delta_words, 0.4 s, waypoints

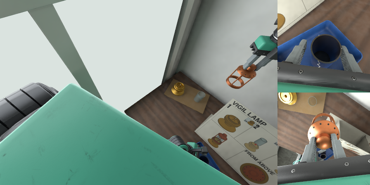R 469 367 361, 0 100 1, 98 0 -20, 31. L 342 744 35, 75 59 -29, -36 0 -93, 72. Base. Camera 791, 0 84 54, 100 0 0

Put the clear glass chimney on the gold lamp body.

R up 1 close 30 L left 23 up 29 away 8 tipaway 0 B500500500
